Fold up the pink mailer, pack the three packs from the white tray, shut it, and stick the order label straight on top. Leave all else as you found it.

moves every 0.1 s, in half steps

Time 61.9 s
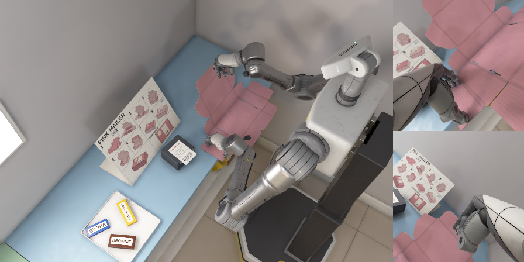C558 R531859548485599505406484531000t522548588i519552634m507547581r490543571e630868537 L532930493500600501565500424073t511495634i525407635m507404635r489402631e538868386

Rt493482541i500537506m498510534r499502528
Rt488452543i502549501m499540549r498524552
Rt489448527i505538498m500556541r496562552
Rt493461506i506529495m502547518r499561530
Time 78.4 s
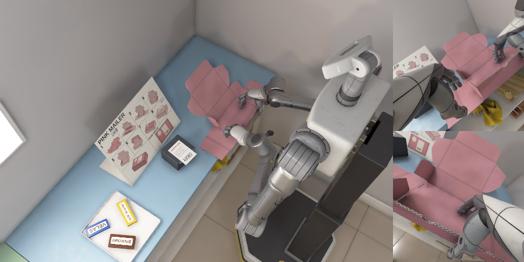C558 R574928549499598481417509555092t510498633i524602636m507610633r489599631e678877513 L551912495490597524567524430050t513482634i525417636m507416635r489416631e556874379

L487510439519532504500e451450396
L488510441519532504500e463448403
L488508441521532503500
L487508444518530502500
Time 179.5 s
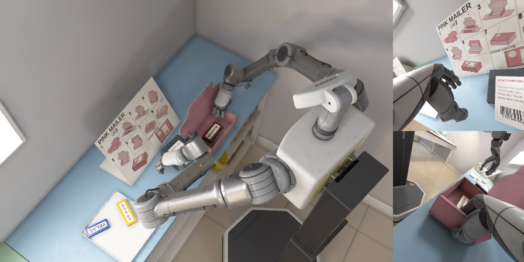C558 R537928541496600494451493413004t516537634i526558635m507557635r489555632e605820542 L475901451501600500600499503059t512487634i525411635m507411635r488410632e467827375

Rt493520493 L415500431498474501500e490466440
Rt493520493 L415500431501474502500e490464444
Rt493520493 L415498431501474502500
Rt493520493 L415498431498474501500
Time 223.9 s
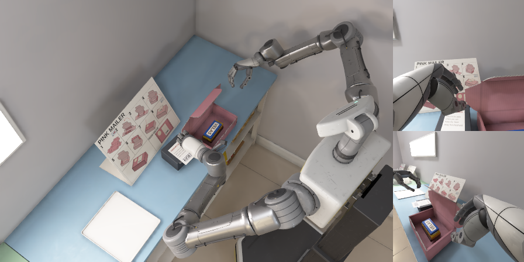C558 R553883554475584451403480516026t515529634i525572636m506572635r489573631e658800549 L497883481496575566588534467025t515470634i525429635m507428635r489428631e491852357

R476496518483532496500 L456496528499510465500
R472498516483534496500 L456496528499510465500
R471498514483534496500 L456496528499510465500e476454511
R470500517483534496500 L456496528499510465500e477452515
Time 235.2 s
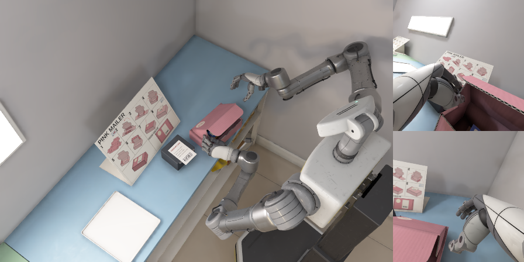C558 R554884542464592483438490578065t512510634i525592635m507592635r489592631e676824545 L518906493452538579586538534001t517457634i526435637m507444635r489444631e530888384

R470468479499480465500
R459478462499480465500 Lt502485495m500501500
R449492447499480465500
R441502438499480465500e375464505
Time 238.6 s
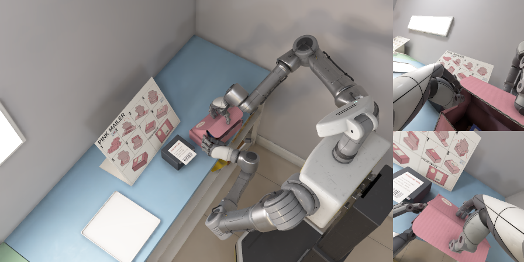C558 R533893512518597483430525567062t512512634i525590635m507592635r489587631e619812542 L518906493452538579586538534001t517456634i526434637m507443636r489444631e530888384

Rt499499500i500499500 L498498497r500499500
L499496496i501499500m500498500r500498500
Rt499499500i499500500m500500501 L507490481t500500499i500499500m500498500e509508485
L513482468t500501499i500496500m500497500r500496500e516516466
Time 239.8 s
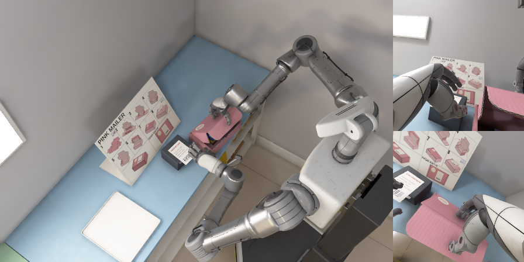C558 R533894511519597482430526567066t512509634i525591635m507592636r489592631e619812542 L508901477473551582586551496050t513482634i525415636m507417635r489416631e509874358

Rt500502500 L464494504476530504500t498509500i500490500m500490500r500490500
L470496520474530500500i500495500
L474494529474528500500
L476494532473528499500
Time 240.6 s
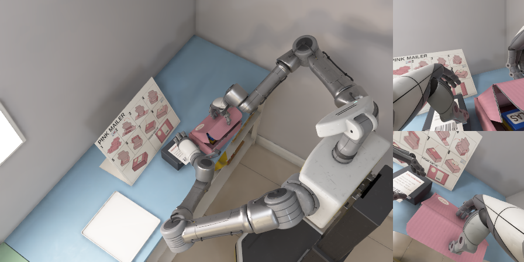C558 R533894511519597482430526567066t512509634i525591635m507592636r489592631e619812542 L496901487504578562573540445069t512491634i525406635m507407635r489406631e488847362

L474496534471528500500
L476496532471528500500
L477496534473528499500
L477496534473528499500
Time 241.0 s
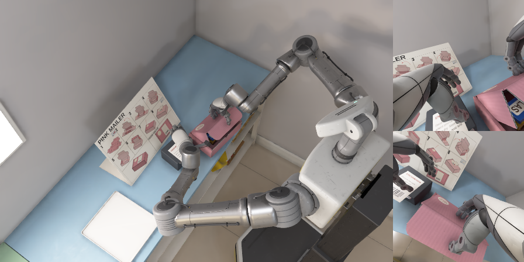C558 R533894511519597482430526567066t512510634i525591635m507592636r489592631e619812542 L492902493515589543560527425069t512491634i525406635m507407635r489406631e482831372

L475496535473528499500
L478496536471528500500
Rt500503501 L481498536472528501500
L484500537476530504500
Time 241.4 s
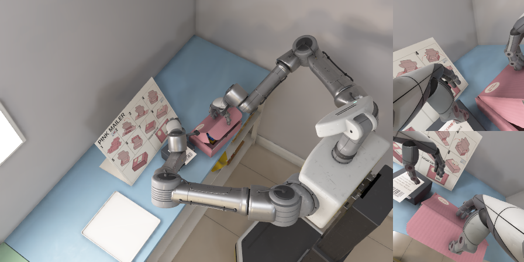C558 R533894511519597482430526567066t512510634i525591635m507592636r489592631e619812542 L487903500523595521543510410069t512491634i525406635m507407635r489406631e480813390

L495504539480532506500
L507508543487534509500
L521512543493536512500
L530518542497536514500e533526565
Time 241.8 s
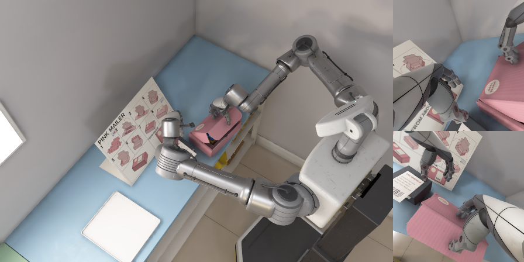C558 R533894511519597482430526567065t512510635i525591635m507592636r489592631e619812542 L487905508522597506519502402069t512491634i525406635m507407635r489406631e486805409

Rt500503499 L533520543499536513500e534538559
L535524542500536512500e537538557
R502500499 L536522544502536511500e540540558
Rt500502500 L536520544502536513500e543542555
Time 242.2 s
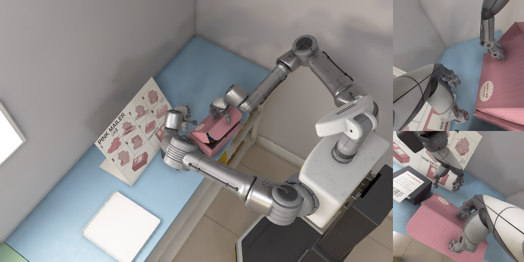C558 R533894511519597482430526567064t512511634i525591635m507592636r489592631e619812542 L494910518514599501492502400069t512491634i525406635m507407635r489406631e493811421

L535520542502536513500e548546555
Rt500501500 L531518537500534512500
Rm499499500 L520510520502520506500
L509502506
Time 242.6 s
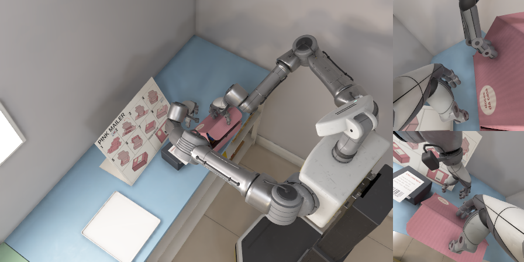C558 R533894511519597482430526567065t512511634i525591635m507592636r489592631e619812542 L499914525507600499470501405069t512491634i525406635m507407635r489406631e501818430

hold
hold
Rt500501500m500499499 L509502506499508503500
R502500499 L515508516501516504500
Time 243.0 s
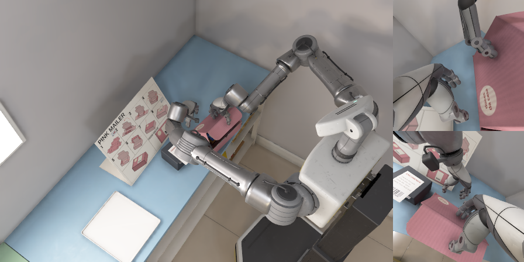C558 R533894511519597482430526567065t512511634i525591635m506592635r489592631e619812542 L500914526506600499468501405069t512491634i525406635m507407635r489406631e502819431

R503500501 L521510522500518507500
L519510519500518507500
L512504511
Rm500500501 L506500501501504502500
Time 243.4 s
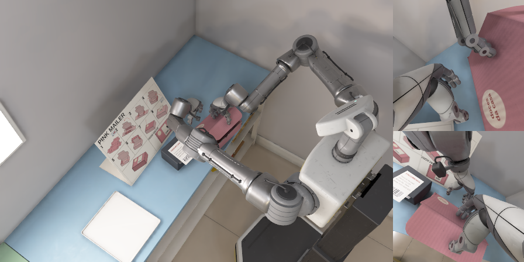C558 R534894512519597482430526567064t512510634i525591635m506591635r489592631e619812542 L503916530502600499457500410069t512491634i525406635m507407635r489406631e508824436

Rm501500501 L499498496
hold
R501500497501500502500 L501498494
R503506493506496506500 L506502487
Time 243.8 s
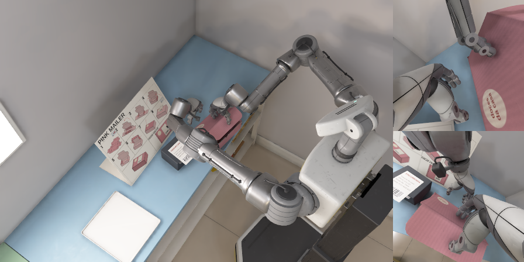C558 R533894512518597483430525567065t512510634i525591635m507592635r489592631e620812542 L503916530502600499457500410069t512491634i525406635m507407635r489406631e508824436

R503512491509490511500t500501500 L511504476
R503518493512488514500 L512506471
R501518497513490516500 L513506472
R498520504513490516500t500501500
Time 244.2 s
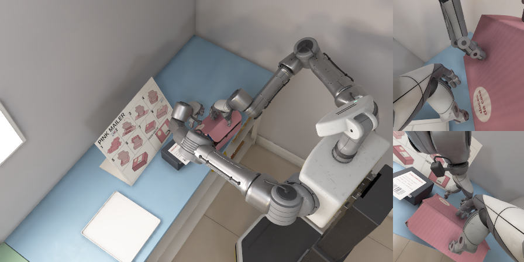C558 R533897511511599491424514563065t512510634i525591635m507591636r489592631e622816542 L505918526502600499457500410069t512491634i525406635m507407635r489406631e504821432

R494518509512490514500 L505500492
R492518510510490512500
R491516508508492512500m499500500
R490518507507494510500
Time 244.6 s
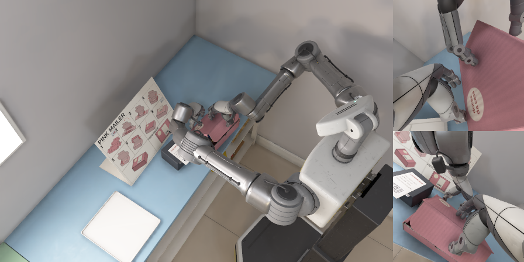C558 R531900513503600498419503559067t512508634i525591635m507591636r489592631e624821542 L505918525502600499457500410069t512492634i525406635m507407635r489406631e504821432

R490520507505498508500t501504501
R488522508504500507500t501505501
R490522507504500507500t501507501e496520493 L503498498
R495522503508500512500t501509501e503528493
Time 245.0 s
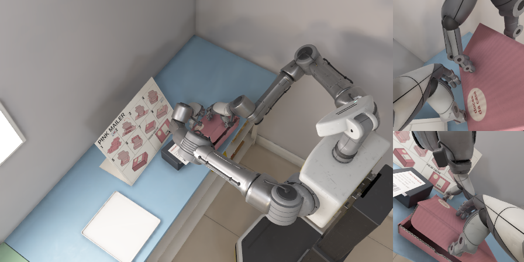C558 R529905515499600501419498558070t511505634i525591635m506592636r489592631e625825541 L505918525502600499457500410069t512492634i525406635m507407635r489406631e504821432

R502522499511500517500t502511501e512540492
R505516497509500513500t502511500
R503508498t502511500
Rm501499500
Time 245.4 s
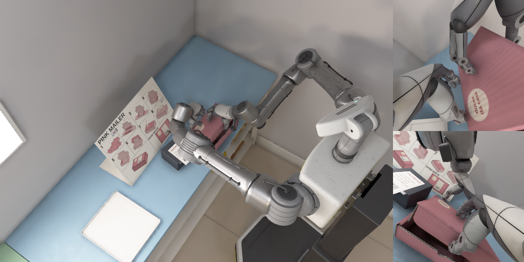C558 R529907515490599507419488557067t512509634i525592635m506593635r489592631e627830540 L505918525502600499457500410070t511493634i525406635m507407635r489406631e504821432

Rt502509499i499500500 Lt500498499
hold
hold
Rt501508500m500498500 Lt500498500
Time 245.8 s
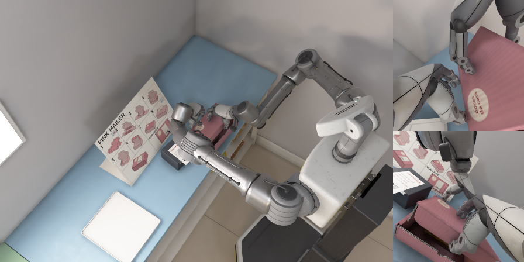C558 R529907515490599507419488558066t512510634i524592635m507593635r489592631e627831540 L505918525502600499456500410070t512492633i525406635m507407635r489406631e504822432

hold
R504508495504502502500
R514518488510504512500 Lt500498501
R519522485511506517500
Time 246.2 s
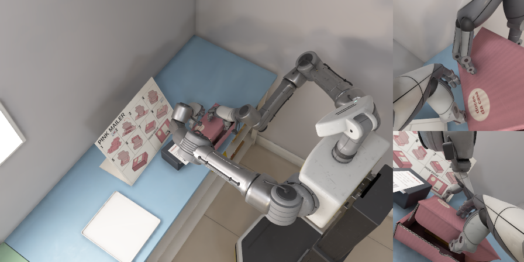C558 R531909514484598512421480558066t512512634i525594635m507595635r489592631e628834540 L505918525502600499457500410069t512492634i525406635m507407635r489406631e504821432

Rm500495500
R507508496501502502500t501505500i500497500m499493500
Ri500496501m499491500
Ri500495501
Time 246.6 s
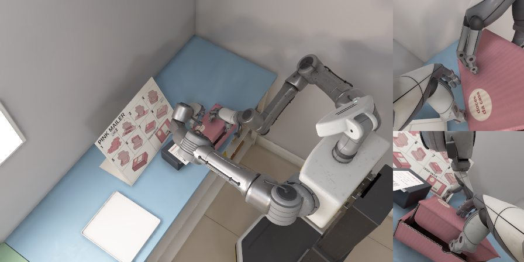C558 R531910514482597514422477559067t512512634i525594636m507596635r489592631e630838539 L505918525502600499457500410068t512491634i525406635m507407635r489406631e504821432

Rt501504500i500494501m499490500
R503508498500500500500m499489500
R506514494501500502500i500494500m499489499
R507518493502500503500t501504500m499488499 Lt500501500
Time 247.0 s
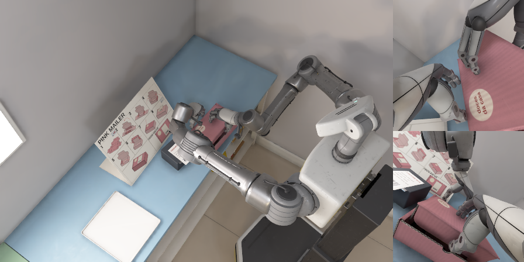C558 R532911513479597515423474558067t512511634i525593636m507595636r489592631e631839538 L505918525502600499457500410068t512491634i525406635m507407635r489406631e504821432

Ri500494499
R505510497m499487499
hold
Rm499487498
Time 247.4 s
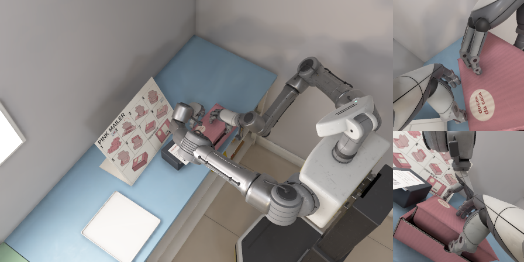C558 R532911513478596516423473558067t512510634i525591635m506595636r489592631e631840538 L505918525502600499457500410069t512491634i525406635m507407635r489406631e504821432

Rm499486498
R503504498493502490500t500502500i500501500m500490499r500504500
R503496498484504479500t500498501i500506501m500495500r500507500e478466507
R506490494479502471500t499496500i500508500m500498500r500507500
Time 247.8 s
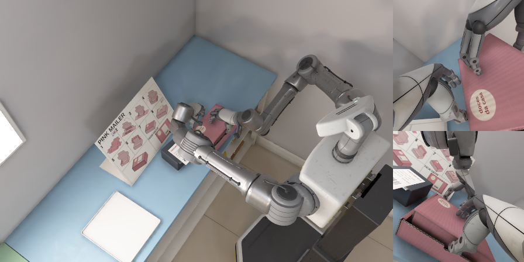C558 R532911513486598511422483560073t511505634i525595636m506595635r489597631e630838538 L505918525502600499457500410069t512491634i525406635m507407635r489406631e504821432

R509488492478502469500t499497500i500507500m500498500
R511490491476500470500t500499500m500497500
R509492492476500470500t500498500m500499501e471450507
R507494493479500471500m500500501
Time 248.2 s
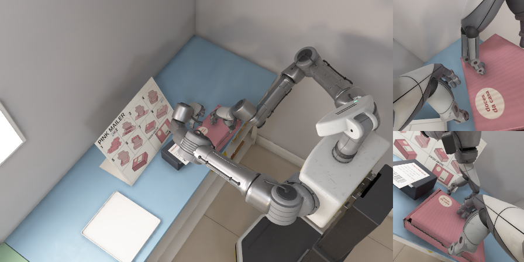C558 R535909511507600494421509561078t511503634i525599635m506595635r489600631e625828541 L505918525502600499457500410069t512491634i525406635m507407635r489406631e504821432

R502498496483500478500m500501501
R501504497486500483500m500501500
R501510497490500488500m500501500
R501510497495500492500m500501500
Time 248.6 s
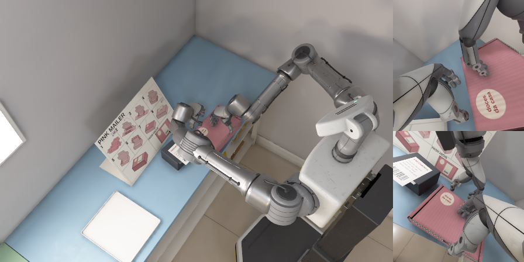C558 R535910510518597486423523560080t511503634i524601635m506597635r489600631e621823541 L505918525502600499457500410069t512491634i525406635m507407635r489406631e504821432

R501512497m500502500
R502514496m500502500
hold
Rm501502500
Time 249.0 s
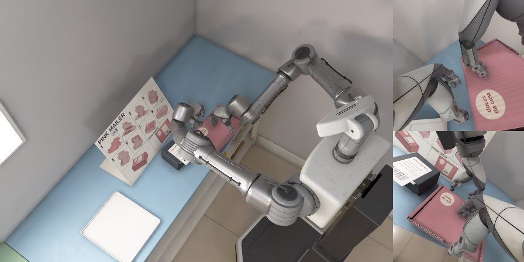C558 R535910510517598486423522560080t511503634i524600635m506598635r489600631e621824540 L505918525502600499457500410069t512491634i525406635m507407635r489406631e504821432

R503512498i501499501
Ri502499501m501503500
Lt500501500i500499500
Rm500503500 Lt499504500i498495501m499512496r500505499
Lt498510501i495488501m498533482r499525491
Ri502500500 Lt497515499i493485499m499541462r499547467
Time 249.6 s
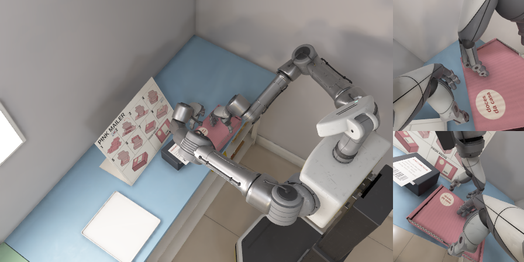C558 R535910511517598487423522560080t511503634i524599636m507600635r489600631e621824540 L505918525502600499457500410069t511496635i523399637m506422629r488415629e504821432

Lt498514499i494488498m501531452r500542449
Li496494498r501522456
Rm499502500
Ri502501500 Lm500500496r501501493
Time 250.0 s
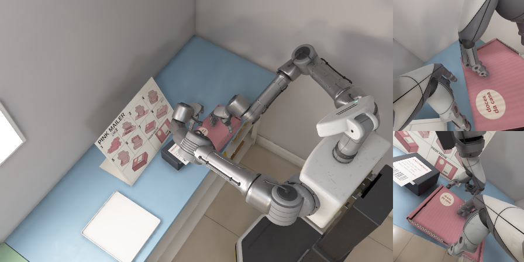C558 R535910511517598487423522560080t511503634i524599635m507600635r489600631e621824540 L505918525502600499457500410072t509509633i516389635m507453582r489457577e504821432

Lt500501500m500500498r500500495
hold
Lr500499497
R503498498t500501499i501496500m500497500r500497500 L495482496501496502500t501493501i500503500
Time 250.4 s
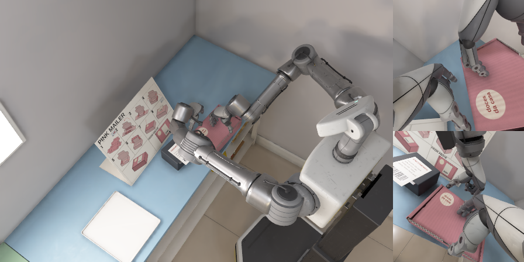C558 R535910511517598487423522560080t511503634i525599635m507600635r489600631e621824540 L505918525502600499457500410073t509510633i516390635m507453580r489457572e504821432

R506470501497500495500t501505499i500493500m500493500r500494500 L486446493501488502500t502490501i500506500
R511448521t501508500i500489500m500489500r500491500e512454514 L477422479506478501500t502488501i500508500
R522446555t502510500i500489500m500489500r500490500e530446521 L478424459510472501500t502489500i500508499
R533460584t502510500i500489500m500489500r500489500e549454523 L482438443514468500500t502489500i500508499
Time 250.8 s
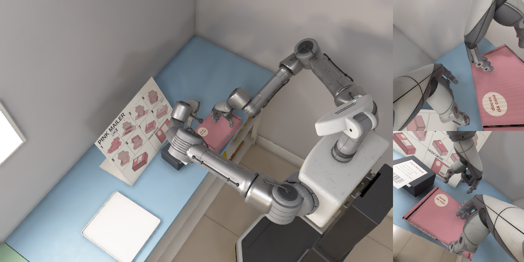C558 R537903516519597485423524560062t512510634i525589635m506590635r489591631e625816543 L501906521500600503470503405054t511497634i516400635m507453580r489456571e495807424

R538470599t502511500i500489500m500489500r500489500e555462522 L484450439518466498500t502489500i500509500
R539476604t502510500i500489500m500489500r500489500e557468518 L485460436519466497500t502489500i500510500
R538478602t502510500i500489500m500489500r500489500e549472513 L485466436519466497500t502489500i500510500
R530480583t501509500i500495500m500494500r500495500e534476509 L489470436519466497500t502490500i500511500
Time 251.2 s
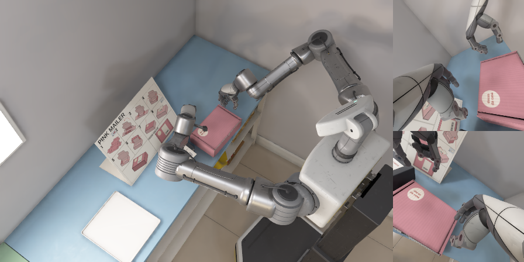C558 R545898537519597485423524560036t514523634i525575635m506576635r489577632e637809547 L498896509499599517494516402034t513483634i516412635m507453580r489456571e484803403

R517488544t501508501i500495500m500496500r500495500 L495478434522468500500t501492500i500511500
Rt499500500m500499500r500496500 L504486433524468504500t501493500i500511500
Rt501513497i499489498m500494499 L511496433525470505500t501494500i500506500
Rt500501500i500499500m500498500 L518504433525472510500t501498500i500505500e498572427
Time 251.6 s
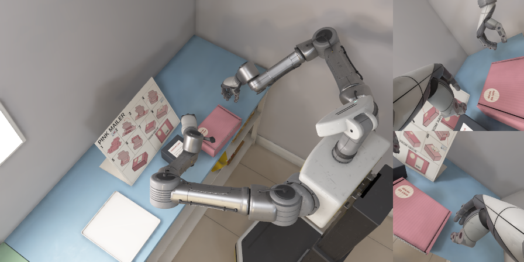C558 R547896543519597485424524560023t515530634i525568635m506571635r489571632e640807548 L498892497491595531516532407019t515474634i517425635m507453580r489456571e479813383

Rt500505499i499498499 L525512436525474512500t500498500i499504500e505574442
Rt501514496i499494498m500496499 L531516437526474514500t500501500i500501500e513580454
Rt500498501i500503501m500500501 L533520438528474513500t500492498i501508498m500500499r500500499e519586459
L533518438528472513500t500500501i500501500m500500501r500501500e523586466
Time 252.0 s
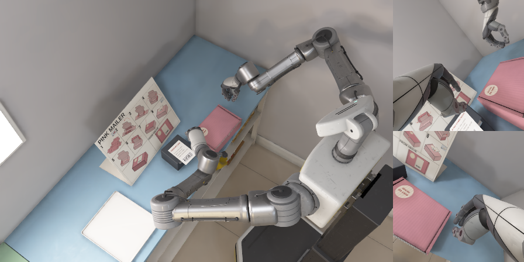C558 R547896543519597485424524560007t517541631i524563634m506567634r489570631e640807548 L502893484476586545529551419015t515472634i517428635m507453580r489456571e481827372

L532520439526472514500t500501500m500500501r500500501e527586473
R502498499m500501500 L532520439526474514500t500492498i501508498m500500499r500500499e532586476
L532520439526474514500t500499500i500499500m500499500r500499500e537586480
L534520439526472514500e542586484
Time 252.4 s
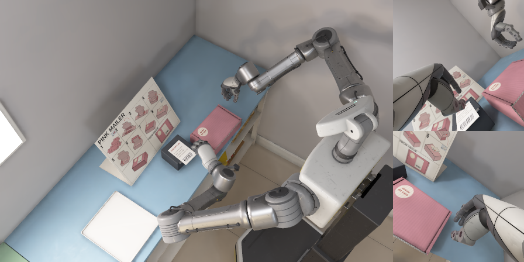C558 R547896543519597485424524560022t515532634i525570636m506569635r489570631e640807548 L508896472459573554538568437006t516466633i517434634m507453579r489456571e487844365

L534520439527472516500i499495501m500500501r500500501e547586488
L529530445525474517500e551584493
L518546457524474515500e555580500
L497562481519478511500e550568511
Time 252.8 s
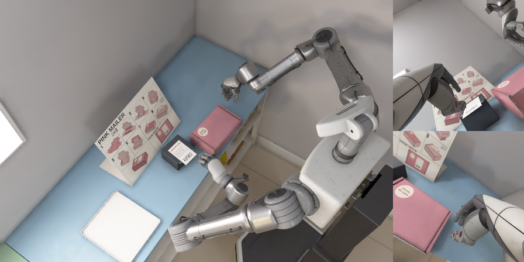C558 R547896543519597485424524560022t515532634i525570636m506570635r489570631e639807548 L512900461441557557540582459013t515470634i517429635m507453580r489456572e496860363

L473578513512488507500e537546524
L465572530e521528529
R502498499 L477540520
hold
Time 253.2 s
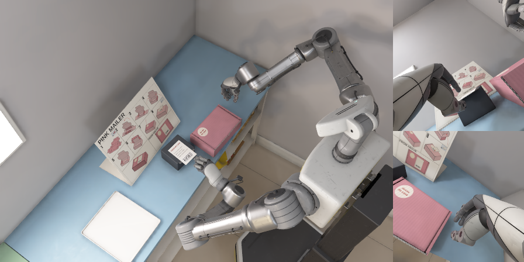C558 R547897543519597485424524560022t515532634i525570636m506570635r489570631e639807548 L506913464436552557539585466013t515470634i517429635m507453580r489456572e502867367

hold
hold
hold
hold
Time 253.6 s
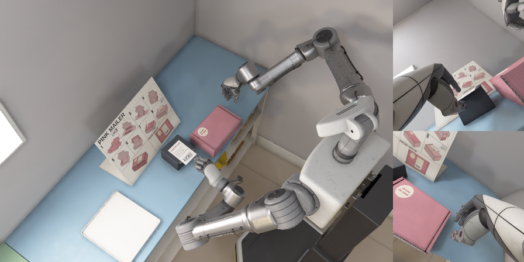C558 R547896543519597485424524560022t515532634i525570636m506570635r489570631e640807548 L506913464437553556539585465013t515470634i517429635m507453580r489456572e501867367

L501500502
L503500501
hold
hold
hold
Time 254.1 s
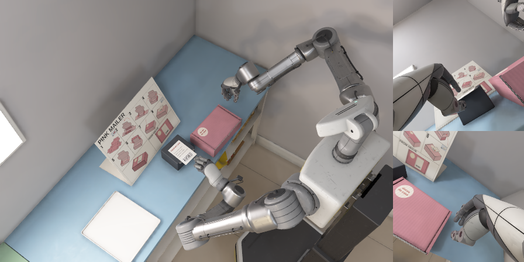C558 R547896543519597485424524560022t515532634i525570636m506570635r489570631e640807548 L506913464437553556539585465013t515470634i517429635m507453580r489456572e502867367

L488502510
L475504521
L471502526
L475502521
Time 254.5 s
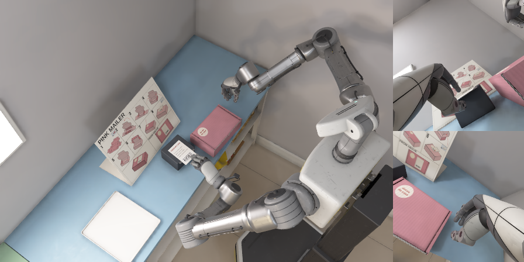C558 R547896543519597485424524560022t515532634i525570636m506570635r489570631e640807548 L502914468437553557539585465013t515470634i517429635m507453580r489456572e501866369

L480500518
L483498514e494492516
L491496508
L497498502
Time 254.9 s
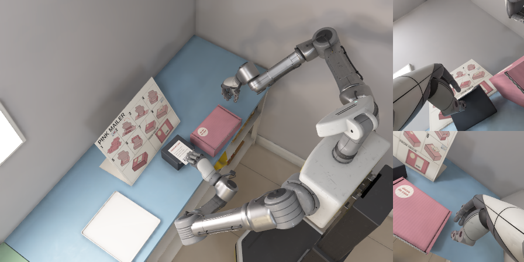C558 R547896543519597485424524560022t515532634i525570636m506570635r489570631e640807548 L498914471437553557539585465013t515470634i517429635m507453580r489456572e500865371

hold
L501498497
hold
hold
L501498497
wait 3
Lt501496500i500502500
Lt501495500i500503500
